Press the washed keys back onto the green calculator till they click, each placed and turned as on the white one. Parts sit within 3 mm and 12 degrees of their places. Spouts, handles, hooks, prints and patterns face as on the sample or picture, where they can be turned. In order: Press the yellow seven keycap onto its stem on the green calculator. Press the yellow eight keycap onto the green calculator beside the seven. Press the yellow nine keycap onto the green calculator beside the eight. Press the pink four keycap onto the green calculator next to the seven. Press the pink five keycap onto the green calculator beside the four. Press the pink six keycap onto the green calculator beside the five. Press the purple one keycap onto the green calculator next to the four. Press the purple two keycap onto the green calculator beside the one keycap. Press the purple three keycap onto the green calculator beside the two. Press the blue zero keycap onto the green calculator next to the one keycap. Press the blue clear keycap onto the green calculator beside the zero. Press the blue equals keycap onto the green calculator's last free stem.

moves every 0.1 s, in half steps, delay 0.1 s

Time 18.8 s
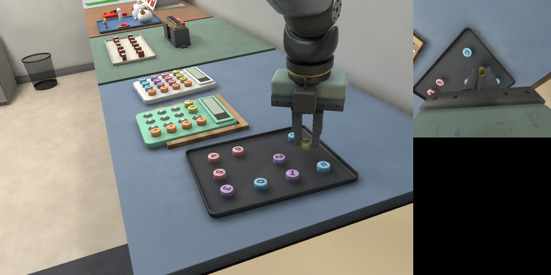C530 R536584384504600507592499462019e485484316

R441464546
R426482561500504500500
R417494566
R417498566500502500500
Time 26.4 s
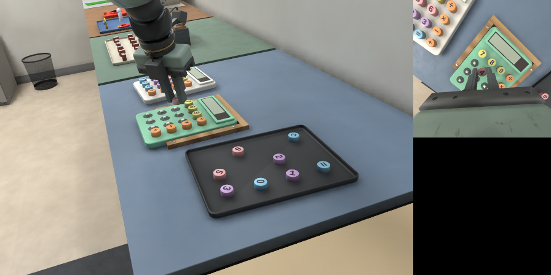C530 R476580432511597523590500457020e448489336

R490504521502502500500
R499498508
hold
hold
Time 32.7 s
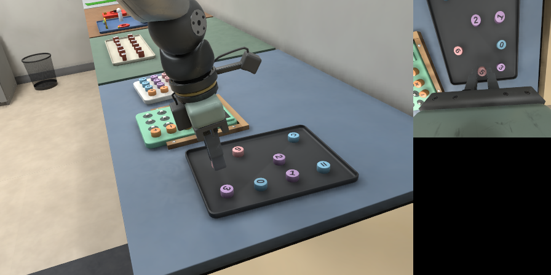C530 R497582373515599503524500403020e448461320

R473482574500468500500
R470494581500464500500
R470498581500464500500
R470502579500464500500
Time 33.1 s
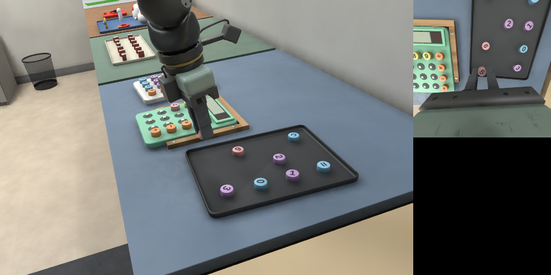C530 R492577386514599506542499409019e447463322

R470502579502464502500
R472502580502464502500
R474504582502464500500
R472510582502464500500
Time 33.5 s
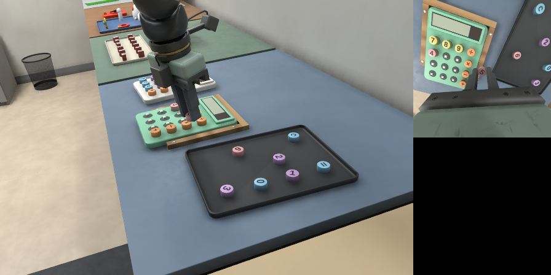C530 R485577406511599510568500427019e449473328

R470514577502466500500
R473516570500468500500
R478516560500472500500
R486512539502482500500
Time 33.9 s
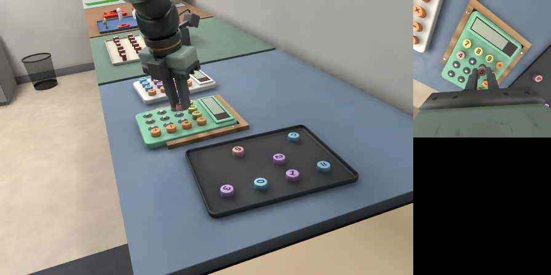C530 R478580423508599512585500448019e450488335

R494506520502492500500
R497500508
hold
hold
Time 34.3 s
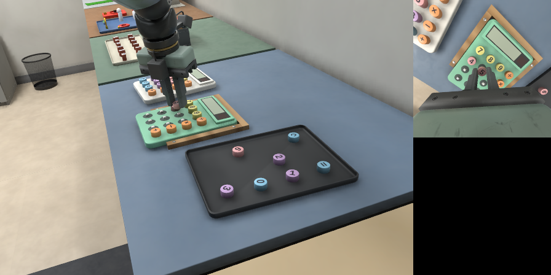C530 R476582429506599513589500455019e451496337

R500508502
R500518502500500498500
R498520500
R498514498
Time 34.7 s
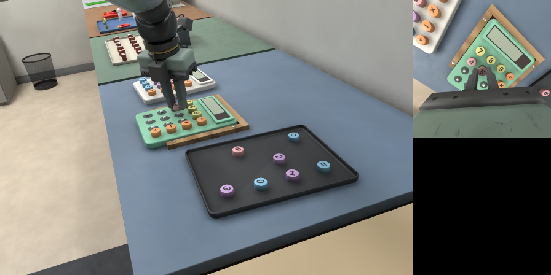C530 R476584429507599514589500455019e450497338

R500516498
R500518498
R500524496498500502500
R498526496
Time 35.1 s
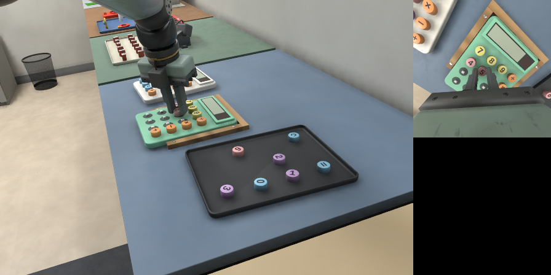C530 R476586428507599514589500455019e450498338

R498526496
hold
hold
R500516498498500500500
R500506500
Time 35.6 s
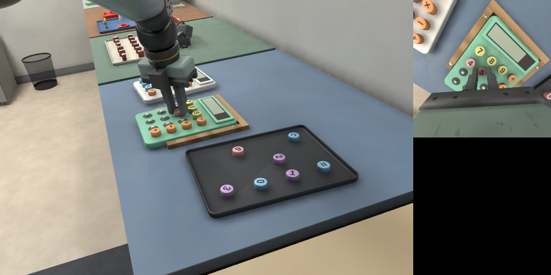C530 R476586429507599514589500455020e450498338

R500502502500500500500
R500500502500500500510
R500500502500500500506
hold
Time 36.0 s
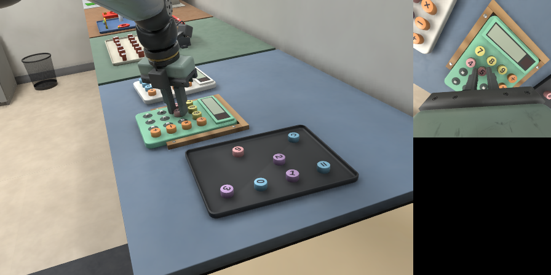C530 R476586429507599514589500455028e450499338

hold
R500496500
R500484500
R502472498
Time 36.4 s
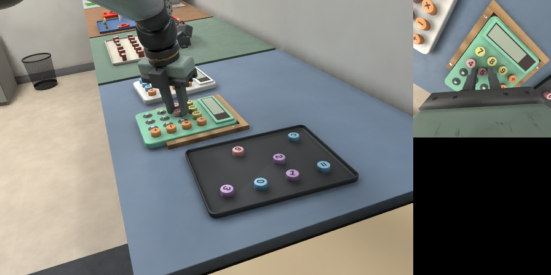C530 R476586429507599514589500455026e450498338

R507464491500506500500
R514464481500516500505
R521474470500526502500
R530486461498534502500
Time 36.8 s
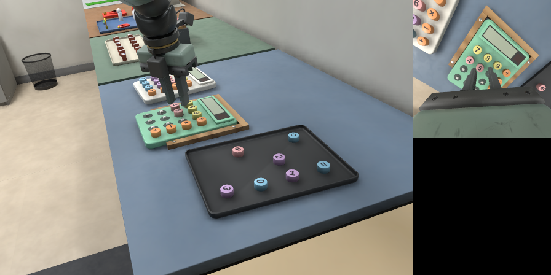C530 R478579427508599513587500450030e450492336

R532494457498536502500
R530498457498536502500
R532500457498538502500
R532500457498538502500
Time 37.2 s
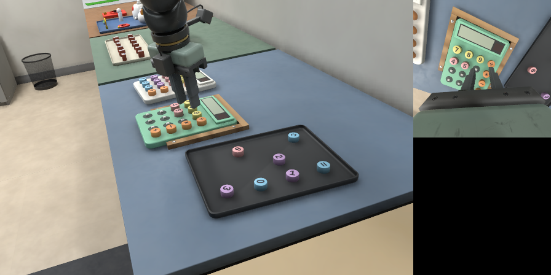C530 R484577418510599510570500429031e451484333

R532500457498536502500
R532500457498536502500
R532502457500536502500
R532500457500536500500
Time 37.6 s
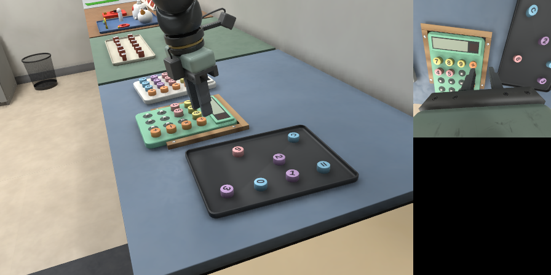C530 R492577408510599506547500412031e452479331

R532502457498538502500e499488494
R532506457498538502500e500492496
R532516457500536502500e507494495
R532522457500536502500
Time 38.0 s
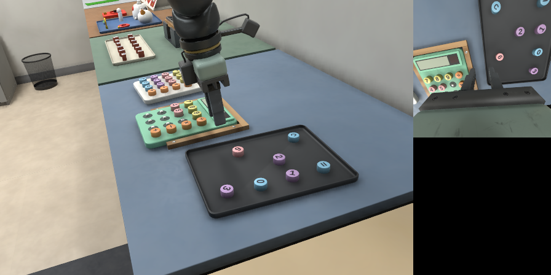C530 R499578398511599502519500402031e452476329

R528526461500532502500
R521526468500526502500
R516516480500518500500
R509508491500510500500
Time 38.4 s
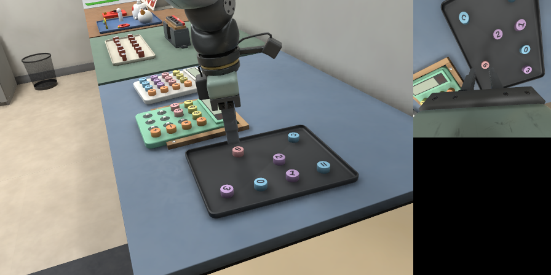C530 R505583390509600500495500400031e455476328

R502502498
hold
R500500500
hold
R500504500500500502500
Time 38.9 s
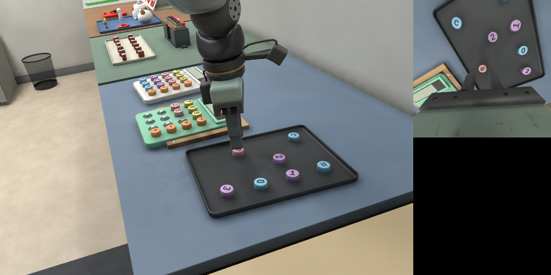C530 R506584388509600500490500400031e455476328

R500516498501498510500
R500530498500498518500
R500526498501498514500
R498514500
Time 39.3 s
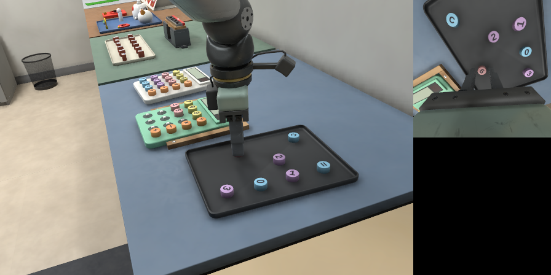C530 R506589388501600500491500400031e460479328

R498504500
hold
R500500500500502500470
hold
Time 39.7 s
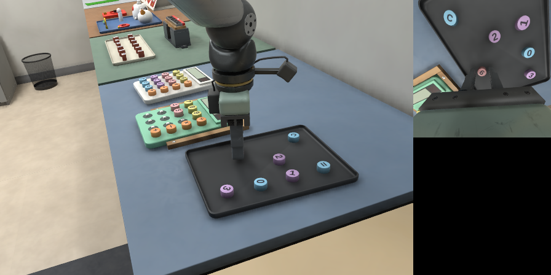C530 R506590388500600500492500400028e461480328

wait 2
R500498500
R500480500
R498462502500498500500
R493450507500492500500
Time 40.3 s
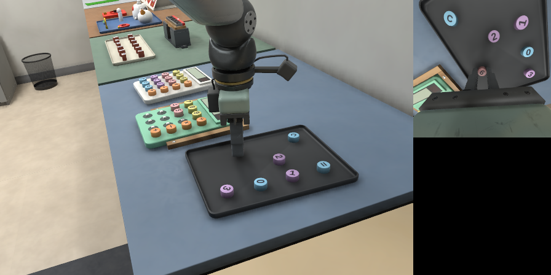C530 R506588388500600500491500400020e461479328

R488450515498484500500
R479462524500474500500
R473482531500466500500
R473494533500464500500
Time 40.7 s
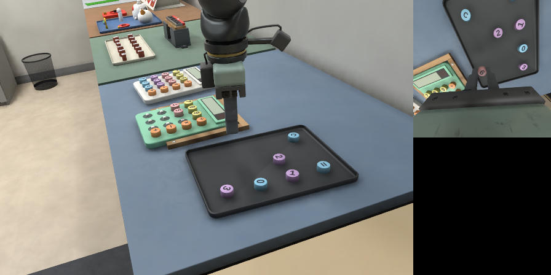C530 R503578391500600500504500400020e459475326

R470500535500464500500
R470500535500464500500
R470500535500464500500
R471500533500464500500
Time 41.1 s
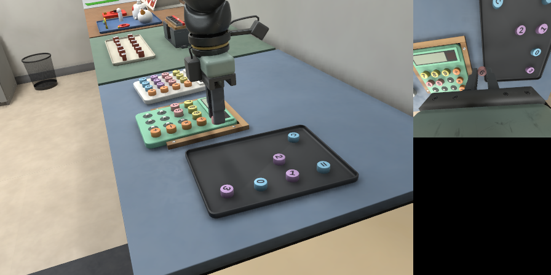C530 R497577399500600500531500405020e458478328

R470500535500464500500
R472500535500464500500
R473502533502464500500
R471502533502462500500
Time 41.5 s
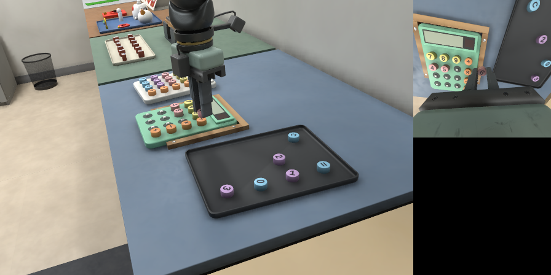C530 R490577407500600499557499418020e457483331

R470504535500462500500
R470510535500464500500
R471514533500466500500
R473516531500468500500
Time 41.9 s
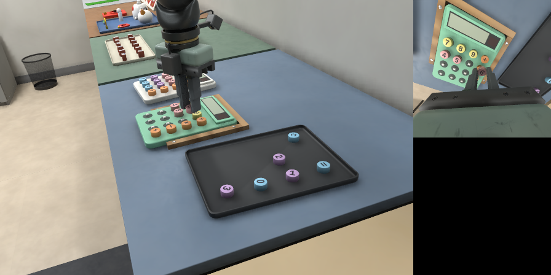C530 R484578415500600500578500437020e456489334

R479516526500472500500
R486512517500482500500
R493506509502492500500
hold
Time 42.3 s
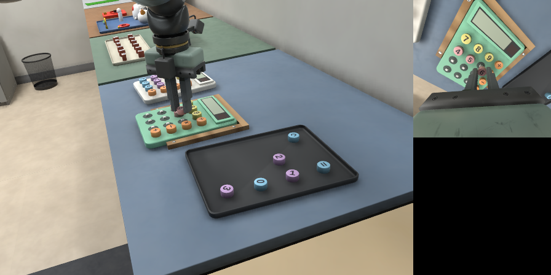C530 R479581420500600500589500454020e454498337

R500500500500500500500
hold
hold
R500510500
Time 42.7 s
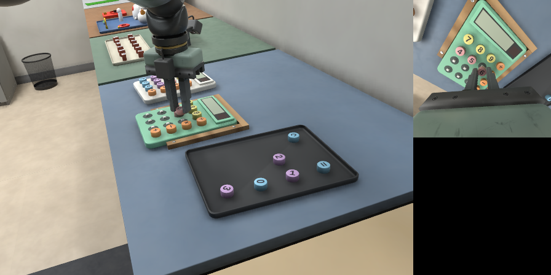C530 R479582421500600500590500455020e454498337

R502520500498498502500
R502520500
R500516500500500500500
R498516498
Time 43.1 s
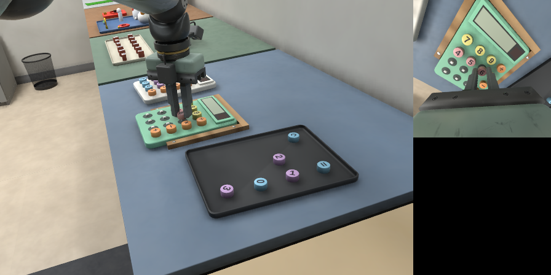C530 R479584421499600499590500456020e455501338

R498518498
R498520496498500500500
R498528496
R499528494
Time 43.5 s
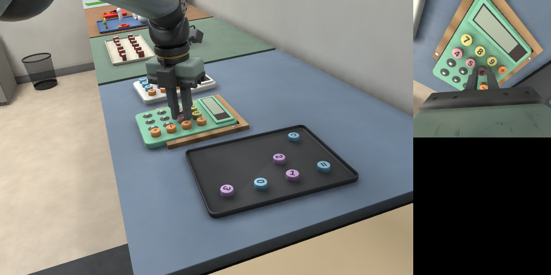C530 R479586421500600500590500456020e455502338

hold
R499528494
hold
R499526494
R500516498
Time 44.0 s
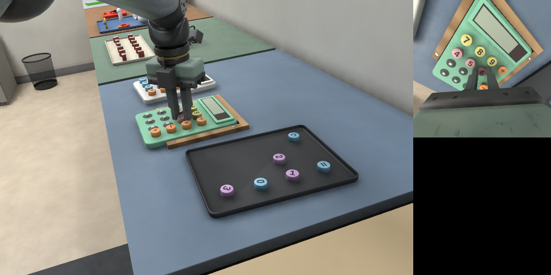C530 R479587421500600500590500456020e455502338

R500508500498500502500
R500504500
R500502500500500500510
R500502500500500500507
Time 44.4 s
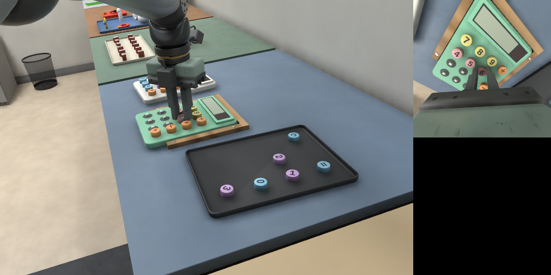C530 R479586421500600499590500456022e455502338

R500498500
R500484500
R502470498
R511464487502494498500
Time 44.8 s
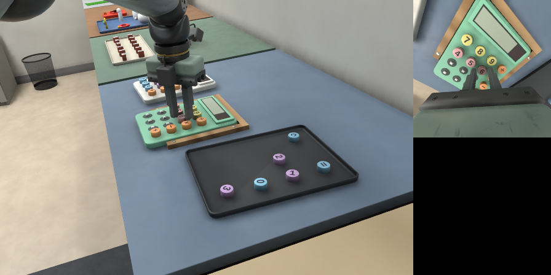C530 R479585421499600499590500456027e455501338

R525464472504486498504
R541472454504476498500
R554486441506470499500
R559494436506468499500
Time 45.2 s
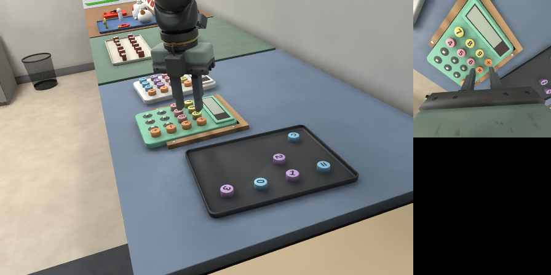C530 R486578413501600502595500469031e457488333

R559498436506466499500
R557500437506466499500
R559500436508468499500e540460458
R559500436508468501500
